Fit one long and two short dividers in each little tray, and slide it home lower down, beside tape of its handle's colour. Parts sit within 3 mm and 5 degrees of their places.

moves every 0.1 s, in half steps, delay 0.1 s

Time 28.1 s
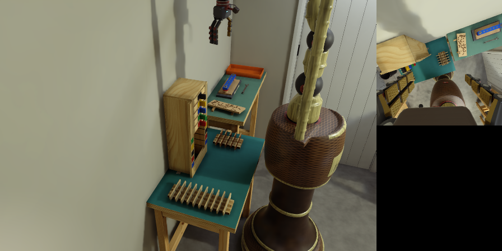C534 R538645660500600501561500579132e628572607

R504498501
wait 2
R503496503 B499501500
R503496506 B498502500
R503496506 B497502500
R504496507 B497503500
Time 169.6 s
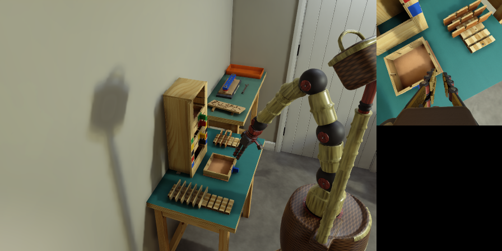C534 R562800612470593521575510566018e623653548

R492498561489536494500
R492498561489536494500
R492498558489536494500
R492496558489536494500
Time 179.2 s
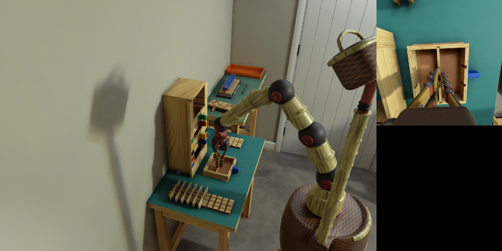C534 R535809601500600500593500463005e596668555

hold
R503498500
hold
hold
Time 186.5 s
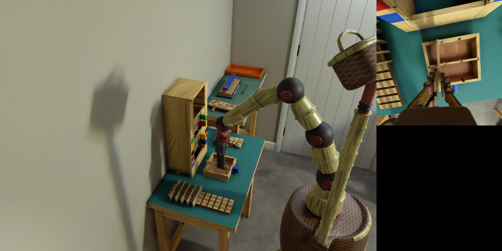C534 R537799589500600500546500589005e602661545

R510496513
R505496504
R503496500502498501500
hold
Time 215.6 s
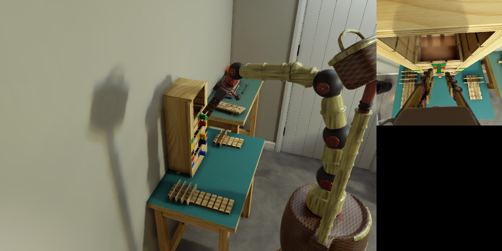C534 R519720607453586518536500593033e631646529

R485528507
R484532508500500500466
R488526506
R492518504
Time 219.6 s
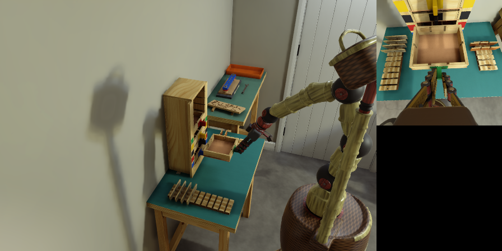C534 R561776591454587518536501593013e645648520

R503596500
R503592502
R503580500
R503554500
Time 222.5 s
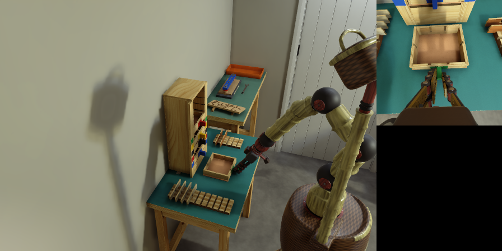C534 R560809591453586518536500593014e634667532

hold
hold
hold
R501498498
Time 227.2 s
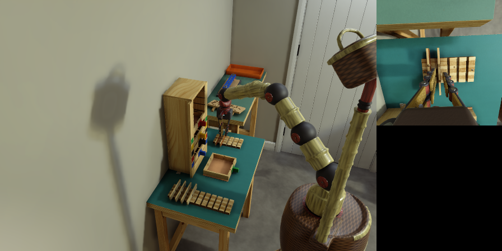C534 R546800667500600500593500464018e601689588

R501510498
R501518498
R501522498502500501481
R502520497
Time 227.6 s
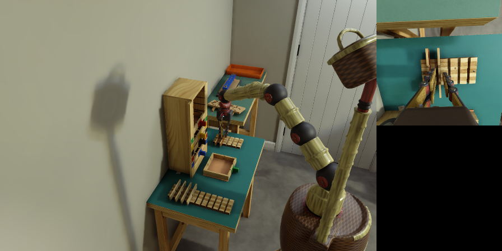C534 R546804668500600500593500464018e600690588

R501514496500500500500
R500504497
hold
hold
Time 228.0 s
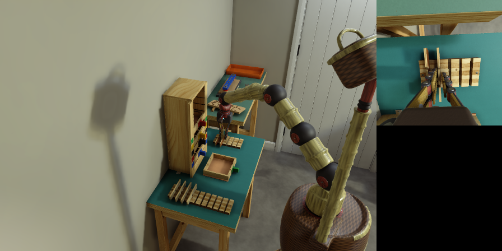C534 R546807667500600500593500464008e600692589

hold
hold
R501484498
R501468498
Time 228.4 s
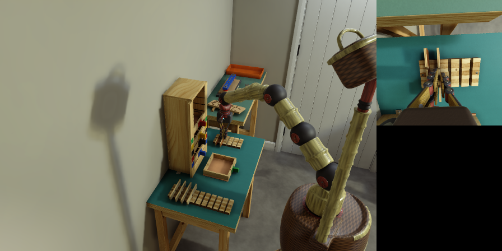C534 R546807667500600500593500464005e600691589

R501452496
R498446489
R494460468
R492482444501500498500
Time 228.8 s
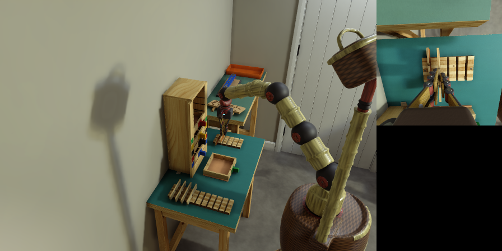C534 R546797666499600500593501464005e601687587

R488494419
R484496401501500498500
R484498394501500498500
R484498394501500498500
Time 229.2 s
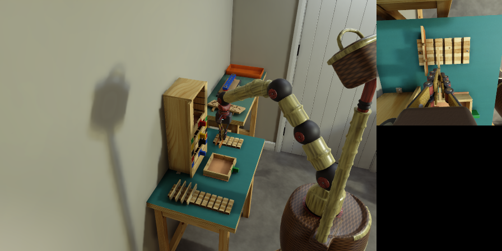C534 R543797648500600502593500464005e601678577

R486498395501502498500
R486500395504502498500
R486498395
R484498397
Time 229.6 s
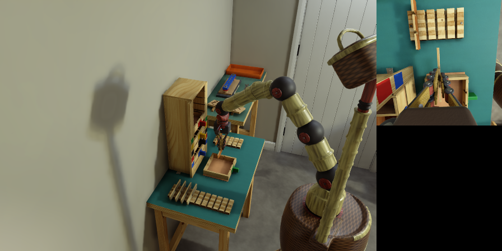C534 R539798625502600505593500463005e600669564

R484498404
R489500414
R492498440
R496498462
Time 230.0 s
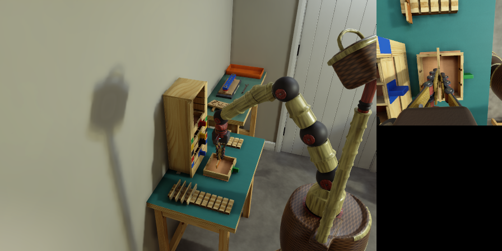C534 R536798604502600505593500463005e600664553

R499498484
hold
hold
hold
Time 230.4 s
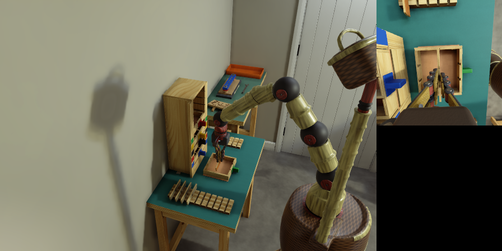C534 R535798601502600504593500463005e599663550

hold
R503496502
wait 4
R503500500
R503504500
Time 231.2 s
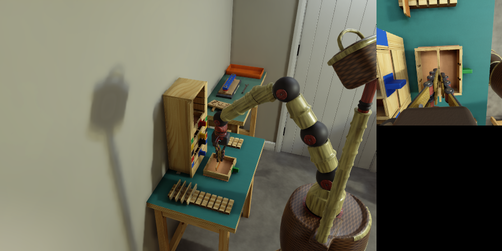C534 R535798602502600504593500463005e599663551

R503506500
R503506500
R503506500
R504506501
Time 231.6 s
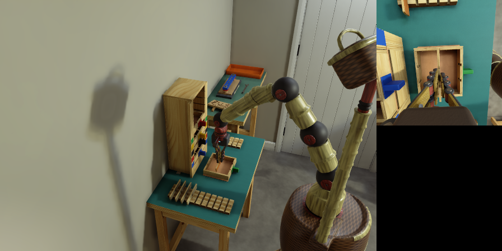C534 R535800602502600504593500463005e599663551

R504506501
R503506500
R502506501
R502506501
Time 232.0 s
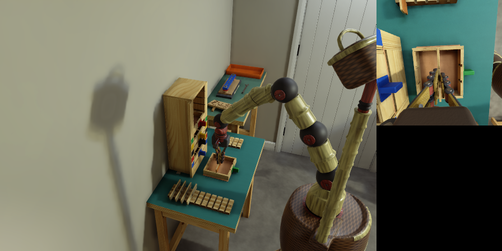C534 R535802602502600504593500463005e598664552

R503506500
R501506498
R501506496
R502506497
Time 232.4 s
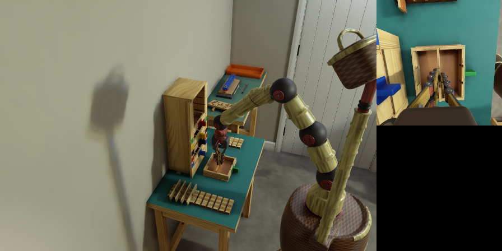C534 R535804602501600504593500463005e597665552

R503508500
R502508501497500500500
R502506501493500502500
R503506502494500505500
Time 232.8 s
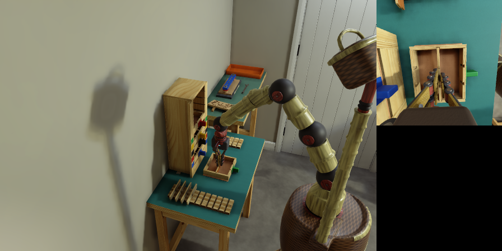C534 R535806601502600504593500463005e596666553

R504508501
R504506501499500502500
R503504500
R502504501
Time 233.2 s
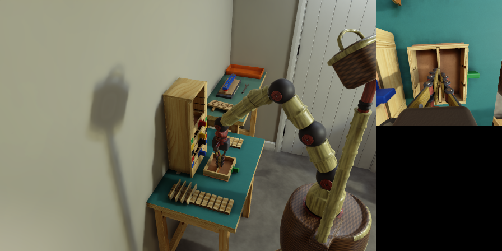C534 R535809601499600500593501463005e596667555

R503502500501500498500
hold
hold
R502498501500500500500
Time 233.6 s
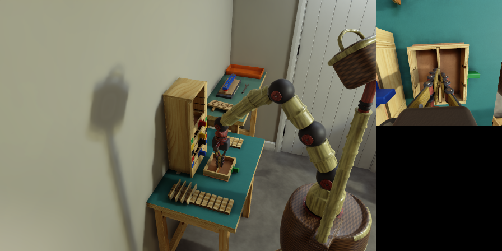C534 R535809601500600500593500463005e596668555

hold
hold
hold
R503496500
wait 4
R502496501500500500513
hold
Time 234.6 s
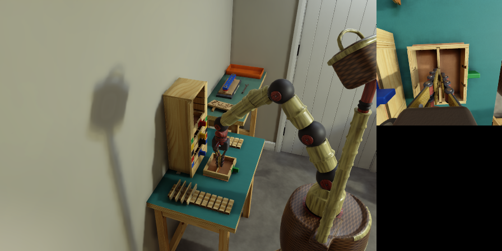C534 R535809602500600500593500463005e596667555

hold
R503498500
hold
hold
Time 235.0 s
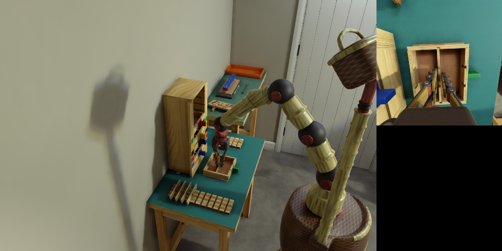C534 R535809602500600500593500463014e596668555

hold
hold
R503492500
R503484500500498500500
R500470497
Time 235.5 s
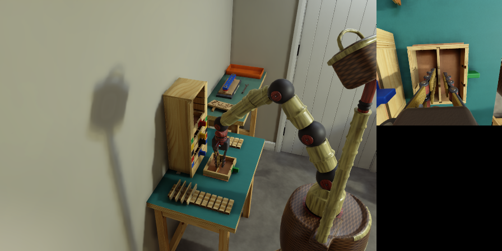C534 R535808602500600500593500463019e596667555

R498456493
R488458479
R475474459
R460490440
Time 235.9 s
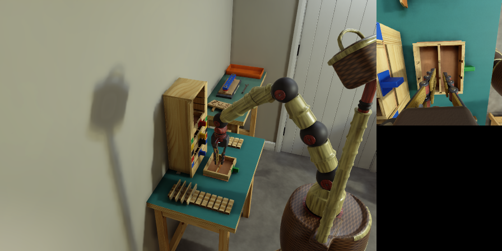C534 R533801598500600500593500464019e598664552

R448496426
R445498420
R446496418
R446496418
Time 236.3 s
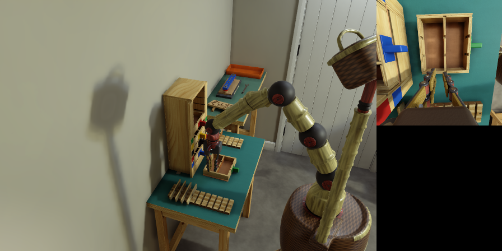C534 R523800584500600500593500464019e593664544

R446498418
R443498418
R443498418
R443496418
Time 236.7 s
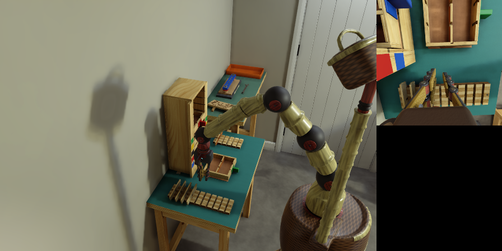C534 R508800564500600500593500464019e587666536

R446496418
R448496422
R452496430
R464498444
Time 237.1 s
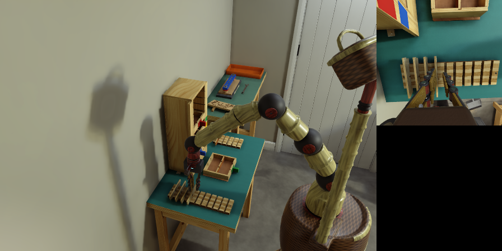C534 R496800546500600500593500464019e580670528

R477496463
R487496480
hold
hold
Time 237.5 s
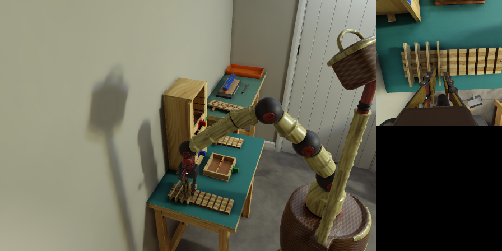C534 R491800539500600500593500464019e577672524

hold
hold
R503504500
R503512500
R503522500
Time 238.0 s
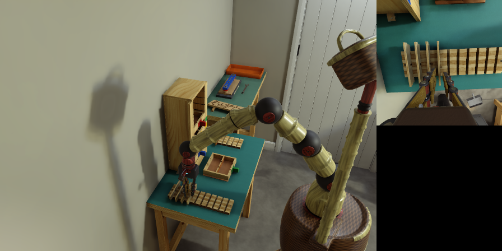C534 R491801539500600500593500464019e576672524

R503524500502500501481
R504522501
R503516500500500500500
R503508500
